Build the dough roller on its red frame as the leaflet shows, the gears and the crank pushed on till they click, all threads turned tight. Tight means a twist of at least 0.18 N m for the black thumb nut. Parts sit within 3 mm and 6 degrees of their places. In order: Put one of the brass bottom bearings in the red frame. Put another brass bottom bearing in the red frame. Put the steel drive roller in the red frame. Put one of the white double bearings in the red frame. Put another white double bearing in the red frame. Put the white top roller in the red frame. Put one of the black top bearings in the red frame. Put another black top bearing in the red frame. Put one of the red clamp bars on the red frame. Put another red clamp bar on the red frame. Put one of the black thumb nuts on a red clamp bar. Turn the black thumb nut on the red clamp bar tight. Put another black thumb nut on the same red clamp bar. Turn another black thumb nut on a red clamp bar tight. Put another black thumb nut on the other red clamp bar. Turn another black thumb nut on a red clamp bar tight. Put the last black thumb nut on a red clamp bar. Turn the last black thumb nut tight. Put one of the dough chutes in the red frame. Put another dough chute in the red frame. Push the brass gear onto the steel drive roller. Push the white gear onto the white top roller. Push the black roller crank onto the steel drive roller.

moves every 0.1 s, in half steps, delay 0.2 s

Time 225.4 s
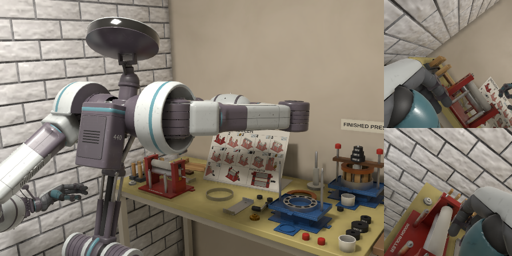C512 R470615672498600507427494568046t524516648i525606652m507560621e588562590 L365645633600505495495504400060t521482653i530402655m506402654e328607506

Ri504506499m502532503
Ri502502500m501514500
hold
Rt500499500m500502500
hold
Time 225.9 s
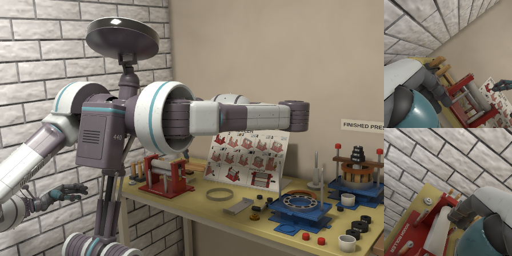C512 R470615672498600507427494568119t522487652i534630653m509630655e588562590 L365645633600505495495504400060t521482653i530402655m506402654e328607506

hold
hold
R518496494500498500500t500501500i500497501m500499500
R542492489500494500500t500504501i500493501m500496500
R575494478500490500500t500507502i500490501m500492500
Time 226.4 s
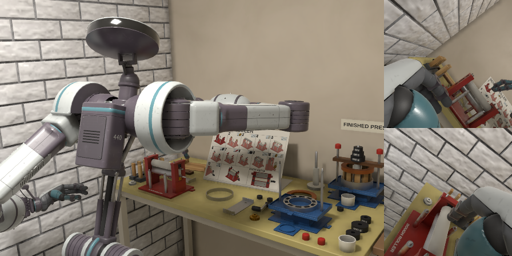C512 R471614671499600507427494568119t522486652i533629654m509630655e589562589 L365645633600505495495504400060t521482653i530402655m506402654e328607506

R600498468497486501500t500509501i500490500m500490500e539484399
R614500465497482501500t500511501i500491500m500489500e533484393
R615498466498478499500t500511500i500490500m500489500
R614500467497476498500t499510500i500490500m500489500
R614500467496476500500t500509500i500489500m500490500
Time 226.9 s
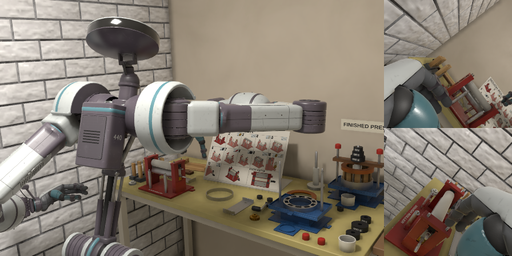C512 R497613663498600506417494556093t522501654i533613655m509616655e597559563 L366645632600505495495504400060t521482653i530402655m506402654e328607506

R614502467496474500500t500509500i500489500m500490500e508498430
R615502466495472497500t500509500i500489500m500489500e505496442
R614508467495472497500t500508500i500489500m500489500e503500453
R613514466495472497500t500509500i500490500m500489500e501502461
R612524468495472497500t500509500i500494500m500489500e500504469
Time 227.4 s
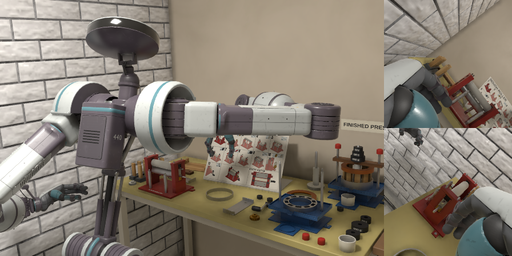C512 R528614654497600504406496534062t521514654i533595655m509598655e599559544 L365645632600505495495504400060t521482653i530402655m506402654e328607506

R609534469495474497500t500509500i500494500m500494500e500504477
R602554469495474497500t500510500m500494500e500512486
R592566472498476496500t500504499i500496499m500496499e499516494
R573586481498478496500t501517496i499490498m500489497e497524508
R551602487496480495500t500502500i501500500m500499500e496532518
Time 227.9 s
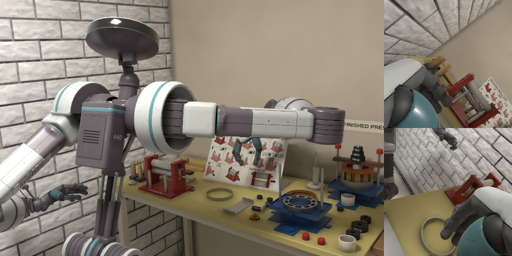C512 R557625645498600502401498511038t522528654i533586655m509586655e599562537 L365645633600505495495504400060t521482653i530402655m506402655e328607506

R528606494498482496500t500506499i500498500m500498500e496534526
R510600499498486496500t499495501i501505501m500505501e496532526
R500574500e496526521
R500542500e496514510
R501520498501498498500i500501500
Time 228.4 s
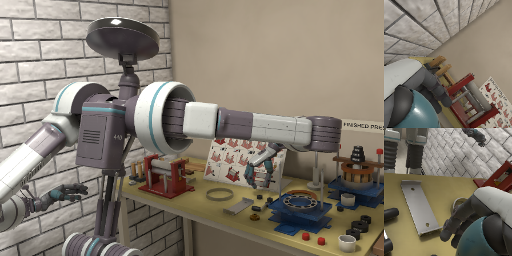C512 R564651644499600500400499497032t521532653i534585655m509585654e598570542 L366645633600505495495504400060t521482653i530402655m506402654e328607506

hold
R499500502500500500500
hold
R500502500
R498510499
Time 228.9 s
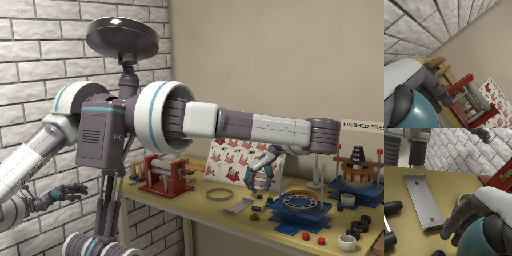C512 R564653644500600500400500496035t521531653i534586655m509586654e598571542 L365645633600505495495504400060t521482653i530402655m506402654e328607506

R498520499
R500530500
R502532501
R502526501
R500516500
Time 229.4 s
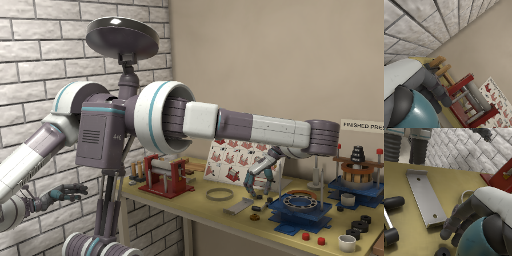C512 R564659643500600500400500496035t521531653i534586655m509586654e597574543 L365645633600505495495504400060t521482653i530402655m506402654e328607506

R501508498
hold
hold
R500500500
Rt500501500i500499500m500499500
Rt500504500i500495500m500496500
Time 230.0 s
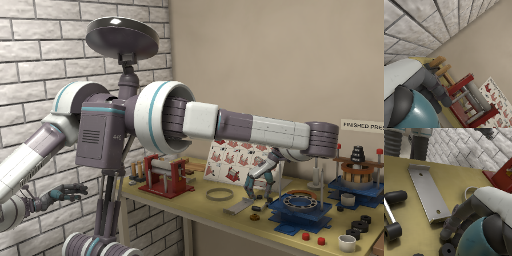C512 R564661643500600500400500496035t521531653i534586655m509586654e597575543 L365645633600505495495504400060t521482653i530402655m506402655e328607506

hold
Rt500504500i500495500m500496500
Rt500503500i500495500m500496500
Rt500503500i500495500m500496500
Rt500503500i500495500m500496500
Rt500503500i500495500m500496500
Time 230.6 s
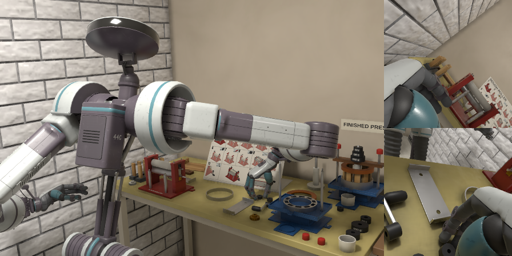C512 R564661643500600500400500496023t521536653i534578655m509580654e597574543 L365645633600505495495504400060t521482653i530402655m506402654e328607506

Rt500498500i500499500m500496500
Rt500501500i500499500m500501500
R500502500t501506499i499497499m500499499
Rt501511498i499495499m500498499
Ri499495498m500496498
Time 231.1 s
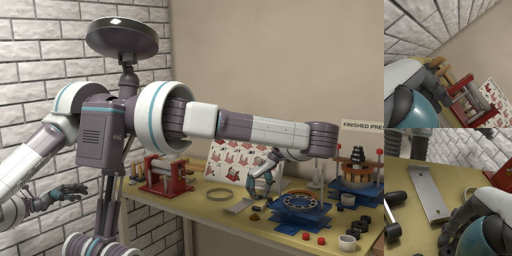C512 R564661643500600500400500496020t521536653i534575655m509577654e597574543 L365645633600505495495504400060t521482653i530402655m506402654e328607506

Rt501510497i499494498m500495498
Rt501510497
hold
hold
R500480500
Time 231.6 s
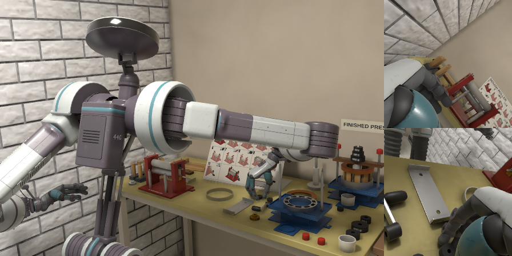C512 R564661643500600500400500496017t521538653i534575655m509576654e597575543 L365645633600505495495504400060t521482653i530402655m506402655e328607506

R500454500e505478491
R500420500500506500500e508464484
R497396501500512500500e508460476
R492380502500514500500e506458475
R482382503500516500500e504460479
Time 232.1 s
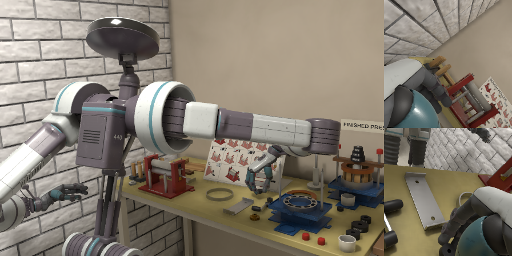C512 R564649643500600500400500499017t521538653i534575655m509576654e599568540 L366645633600505495495504400060t521482653i530402655m506402654e328607506

R460392511499520502500e503466488
R436406517499522502500e503472499
R413426523499522502500e503480511
R397442526500522500500e502488520
R389462528500524500500e501492529
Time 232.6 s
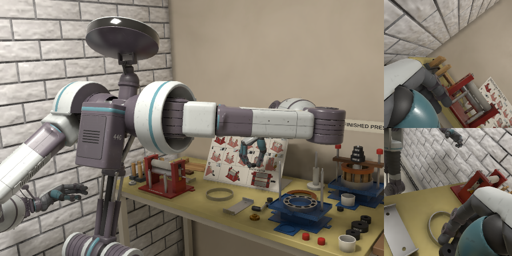C512 R553620646500600500401500517017t521538653i534575655m509576654e599559538 L365645632600505495495504400060t521482653i530402655m506402654e328607506

R385474530501524503500e499492539
R382486531501524503500e498494548
R382492531502524501500e497496557
R381498530502524501500e495500565
R381500530501524503500e491498575
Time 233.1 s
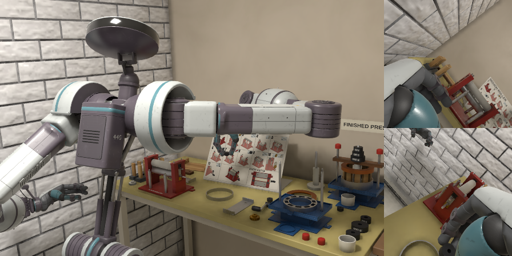C512 R522611654501600499408501539017t521538653i534575655m509576654e599557550 L365645632600505495495504400060t521482653i530402655m506402655e328607506

R379500531501522503500e485496585
R379502531502520501500e480498593
R379502531503518502500e473496601
R381506530503516502500
R390512526502514501500
